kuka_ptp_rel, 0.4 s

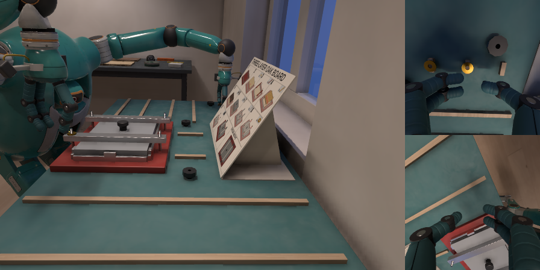R joints 89 92 -36 103 102 -110 -140, 468 -380 983, 0 -1 -100, -100 5 0, 36, tips 0 -27 145, 12 26 147, -12 26 147. L joints 120 71 -96 69 -72 82 -45, 623 347 869, 0 -1 -100, 38 -92 1, 26, tips 0 22 129, 12 -21 131, -12 -21 130. Torso joints 367. Base. Camera 927 -777 1178, -31 88 -36, 94 34 4

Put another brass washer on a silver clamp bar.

R: PTP_REL {A1 0.07, A2 -0.09, A3 -0.02, A4 -0.01, A5 -0.04, A6 -0.06, A7 0.07}
R: GRIP(36.0)
L: PTP_REL {A1 -1.20, A2 -0.66, A3 0.14, A4 -3.46, A5 0.17, A6 -0.15, A7 -2.94}
